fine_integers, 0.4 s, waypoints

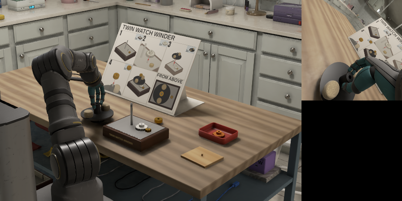R 481 396 64, 0 0 -100, 92 40 0, 32, tips 13 17 105, 20 62 105, 6 62 105. Base. Camera -614 -857 732, 69 62 -37, 67 -74 0
48105,39647,6423,17244,26230,-32,3203,1256,1715,10463,2035,6179,10504,554,6175,10504,0,0,0

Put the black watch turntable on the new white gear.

48107,39646,6442,17257,26243,-22,1831,1266,2525,10465,2036,5513,10506,553,5340,10510,16,4,-4
